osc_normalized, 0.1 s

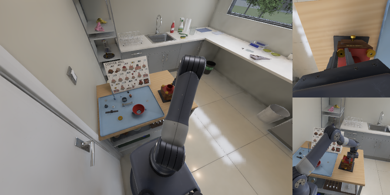R 489 -367 108, 0 0 -100, -18 98 0, 25. Base. Camera 12 123 748, 60 -24 -76, -38 -93 0

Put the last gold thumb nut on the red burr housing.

[-0.006, 0.001, -0.002, -0.002, -0.004, -0.314, 0.76, 0.000, 0.000, 0.000]
